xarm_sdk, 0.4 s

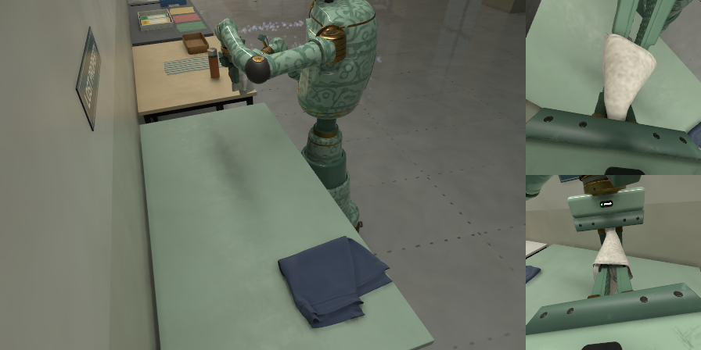R 384 98 1187, 68 70 -22, 73 -67 12, 12. L 427 141 1162, -7 -8 -99, -72 69 0, 13. Base. Camera 218 1580 1791, 6 -78 -63, -100 -5 -3
right.set_servo_cartesian([384.4, 97.6, 1186.7, 152.0, -75.3, 74.5])
right.set_gripper_position(94)
left.set_servo_cartesian([426.9, 141.4, 1162.4, -180.0, -6.0, -133.6])
left.set_gripper_position(100)
base.move(0.0, 0.0, 0.0)

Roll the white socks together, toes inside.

right.set_servo_cartesian([384.1, 97.6, 1186.7, 152.0, -75.3, 74.6])
right.set_gripper_position(93)
left.set_servo_cartesian([436.0, 150.2, 1159.7, -179.9, -5.9, -133.7])
left.set_gripper_position(71)
base.move(0.2, -0.1, 0.0)
